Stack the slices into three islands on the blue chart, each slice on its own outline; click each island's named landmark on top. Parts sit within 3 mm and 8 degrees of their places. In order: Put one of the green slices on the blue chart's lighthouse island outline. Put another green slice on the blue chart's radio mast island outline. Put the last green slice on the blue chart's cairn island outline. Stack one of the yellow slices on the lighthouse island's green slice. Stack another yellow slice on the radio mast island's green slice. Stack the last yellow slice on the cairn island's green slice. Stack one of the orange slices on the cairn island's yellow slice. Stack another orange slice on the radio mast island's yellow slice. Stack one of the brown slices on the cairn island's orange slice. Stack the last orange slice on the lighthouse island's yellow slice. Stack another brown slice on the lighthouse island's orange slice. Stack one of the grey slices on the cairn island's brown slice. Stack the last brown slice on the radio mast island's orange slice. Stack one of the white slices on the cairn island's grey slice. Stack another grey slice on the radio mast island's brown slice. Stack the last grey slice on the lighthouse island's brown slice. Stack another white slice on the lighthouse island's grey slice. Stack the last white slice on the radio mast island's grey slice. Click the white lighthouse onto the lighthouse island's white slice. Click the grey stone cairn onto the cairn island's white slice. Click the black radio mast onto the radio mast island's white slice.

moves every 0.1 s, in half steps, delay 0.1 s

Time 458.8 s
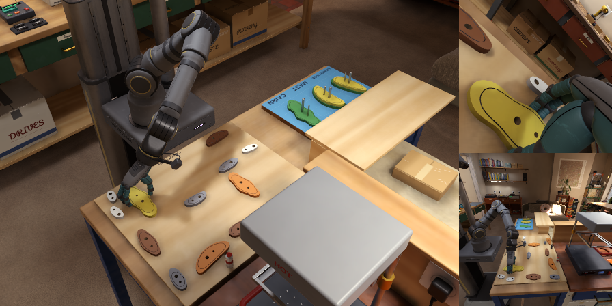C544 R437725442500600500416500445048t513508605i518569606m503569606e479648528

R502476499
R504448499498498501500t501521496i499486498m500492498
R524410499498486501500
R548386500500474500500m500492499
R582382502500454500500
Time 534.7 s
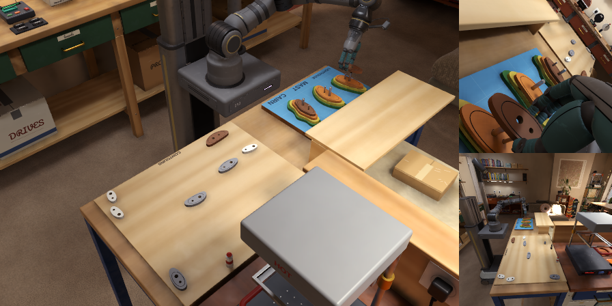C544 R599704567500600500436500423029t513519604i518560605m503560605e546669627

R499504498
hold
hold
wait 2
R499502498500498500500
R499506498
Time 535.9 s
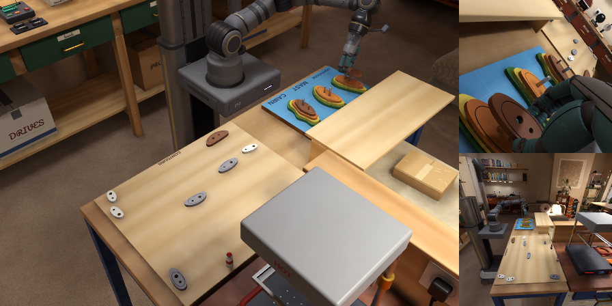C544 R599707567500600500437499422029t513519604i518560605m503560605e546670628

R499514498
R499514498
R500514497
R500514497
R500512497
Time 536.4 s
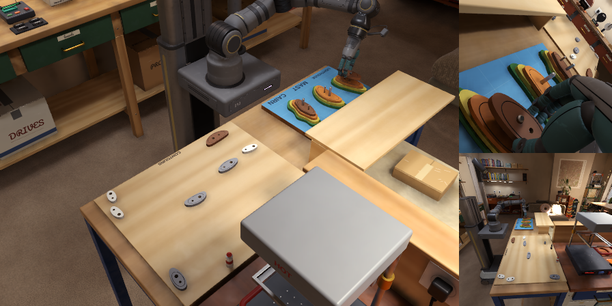C544 R599711567500600500437499422029t513519604i518560605m503560605e546671629

R499512498
R499512498
R499514498
R499514498
R499512498
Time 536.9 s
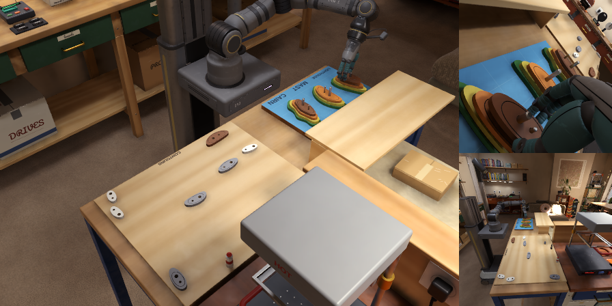C544 R599714567500600500437500422029t513519604i518560605m503560605e546672629

hold
hold
hold
Rt501517496i499488497m501494498
Rt500507499i500495499m500497499
Rt500499500i500501500m500501500
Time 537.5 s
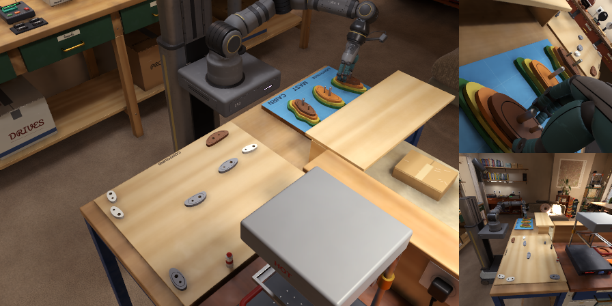C544 R599715567500600500437500422029t513518604i517560605m503560605e546673629

Rt500499500
Rt500499500i500502500m500502500
Rt500499500i500502500m500502500
R499498498
R499480496t500496500i500504500m500504500
R498454491500498500500m500504500
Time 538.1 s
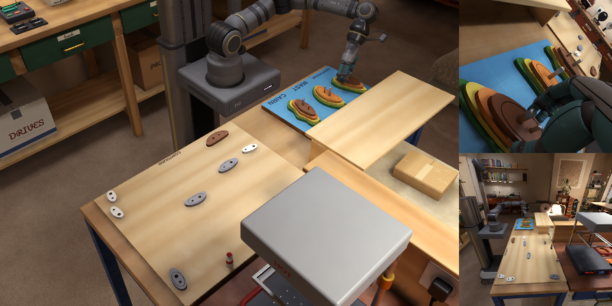C544 R599715567500600500437500422035t512516604i518563605m503563605e546672629

R493424468502492499500
R485402435502484499500t500502500i500498500m500499500e498458474
R474404398500474500500t501506500i500497500
R466420372500466500500t500502500i500499500m500499500
R454442356500462500500i500499500m500499500
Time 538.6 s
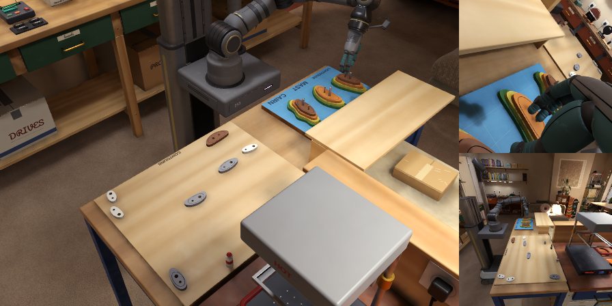C544 R597698556500600500446500416036t513516605i518564605m503565605e546666625

R446458349500460500500
R436470349500458500500t500499500
R428480351498458501500e488452449
R420486357497458500500e481450446
R413490365497460500500e475446441
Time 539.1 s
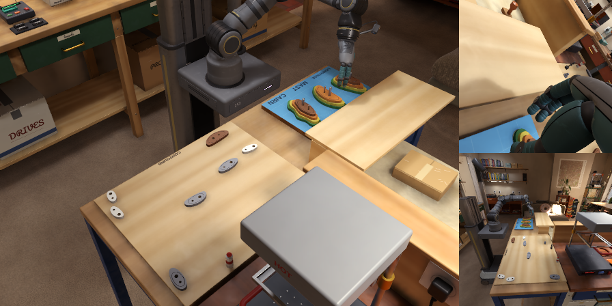C544 R582690521500600501476501403036t512515604i518564605m503564605e543652612

R409494376499460498500e464440437
R405496387499462498500
R402500399499464498500
R399502409500464500500
R398504417498466501500
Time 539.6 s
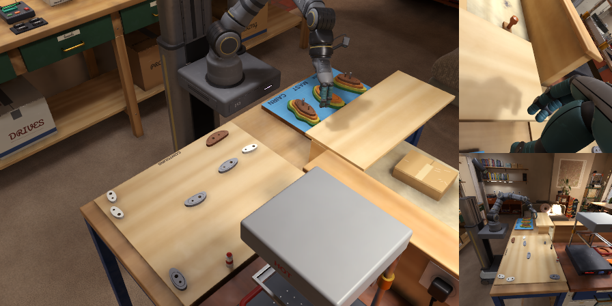C544 R561689497500600501505501400037t512515604i518564605m503564605e533639597

R397504426498468501500
R400506436500470500500
R403508444500472500500
R406510451499472498500
R410512459499474498500
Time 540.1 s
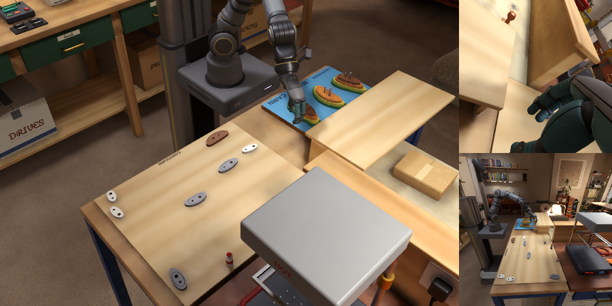C544 R542691484500600501525501403037t512515604i518564605m503564605e520632586

R411514463500474500500
R410518466498476501500
R407524468498474501500
R402530472500474500500
R394544474500472500500e487518441
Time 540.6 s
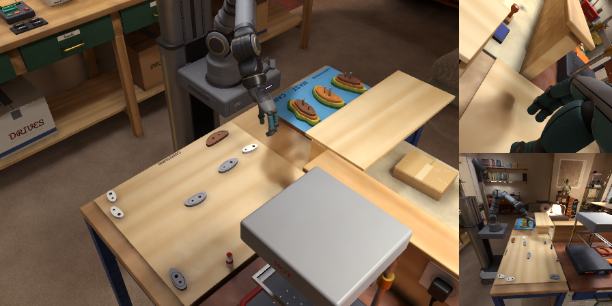C544 R520695477500600500545500411037t512515604i518564605m503564605e510631575

R386558474500470500500
R394576478500472500500
R408586483500476500500
R436588489500484500500
R458582495500490500500
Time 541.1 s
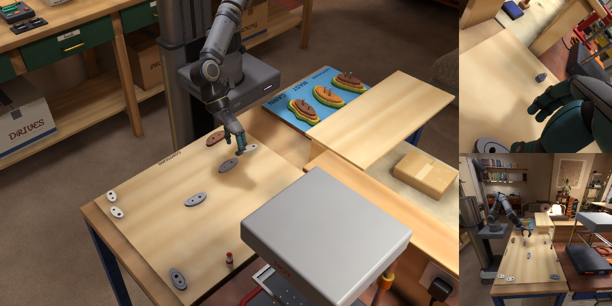C544 R499711473500600500561500421037t512515604i518564605m503564605e507637560

R478566497
R489548499498498501500
R494528499498498501500
R497512500
R500504500
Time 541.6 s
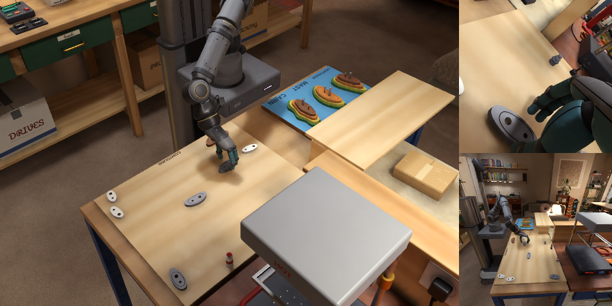C544 R496721472500600500563500423037t512515604i518564605m503564605e506641555

hold
hold
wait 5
R503510500
R503520500
R503520500
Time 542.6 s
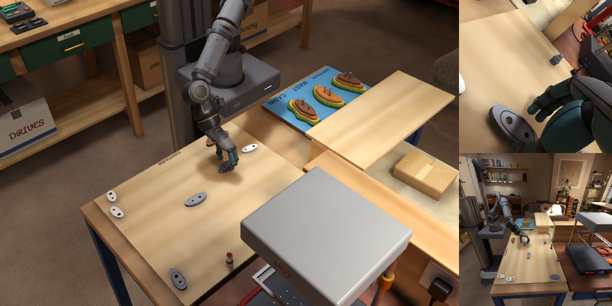C544 R496722472500600500564500423037t512515604i518564605m503564605e506641554

R500514500t500503500i500497500m500497500
Rt500505500i500495500m500495500
Ri500495500m500495500
R500502500t500505500i500495500m500495500
Rt500504500m500496500
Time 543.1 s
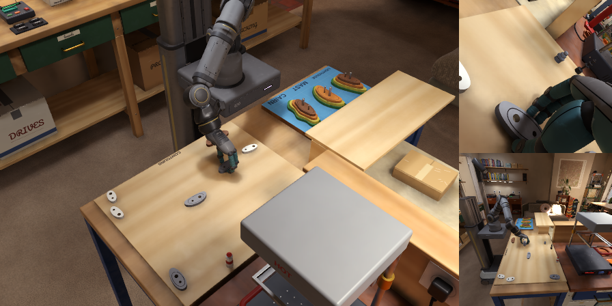C544 R496725472500600500564500423029t513518605i518559605m503560605e506641554

Rt501506499i500496499m500498499
R500500500t501514496i500492497m500497498
Rt502520494i499488496m500495498
R500496500
R500476500t502519494i499486496m501493498
R506450505500496500500
